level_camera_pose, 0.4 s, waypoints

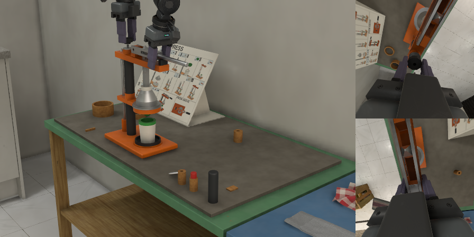R -68 374 1594, -16 97 20, 80 0 60, 38. L -175 318 1732, -1 100 1, -61 0 -79, 37. Base. Camera 1467, 0 33 94, 100 1 0
R483593648484597520580500560038 L456579683499600501439500421037 B500500500

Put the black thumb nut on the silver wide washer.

R483593648484596521580500560028 L456582683500600501439500421000
